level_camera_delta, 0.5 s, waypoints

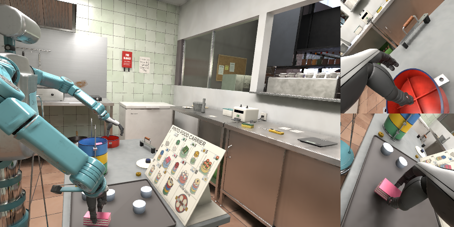R -212 447 595, 0 100 0, 2 0 100, 16, tips 15 25 124, 15 68 125, 6 44 67. L -383 416 1427, 4 100 2, -90 5 -43, 82, tips 15 2 124, 22 -95 125, 4 -95 125. Base. Camera 1279, 1 16 99, 100 -6 0

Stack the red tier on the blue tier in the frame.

R487408567498521500485t501506499i501494499m500500498 L500500500500500500501t500500500i500500500m500500500 B500500500
